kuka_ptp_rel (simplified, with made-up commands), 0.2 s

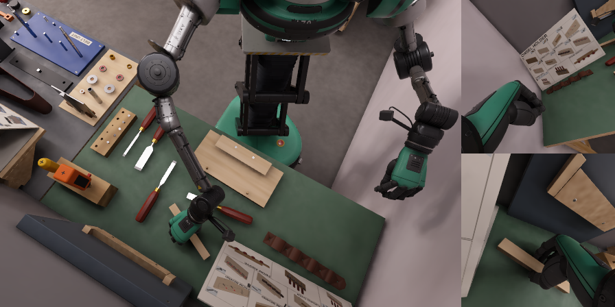R joints 73 34 -98 61 44 -66 99, 614 -312 837, 0 0 -100, 61 -79 0, 23, tips 15 24 124, 21 61 126, 4 62 125, -13 61 122, -28 60 110. L joints 15 37 -7 120 40 -69 6, 512 217 1025, 24 -9 -97, -91 33 -26, 0, tips 13 -50 121, 22 -49 125, 3 -49 124, -13 -51 122, -28 -53 110. Torso joints 336. Base. Camera 658 -215 1732, -33 4 -94, 1 100 4

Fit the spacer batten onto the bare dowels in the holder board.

R: GRIP(6.0)
R: SET_thumb({thumb_x 0.0, thumb_y 8.8, thumb_z -1.3})
R: SET_index({index_x 0.1, index_y 1.2, index_z -0.6})
R: SET_middle({middle_x 0.0, middle_y -3.7, middle_z -1.1})
R: SET_ring({ring_x 0.0, ring_y -2.3, ring_z 0.0})
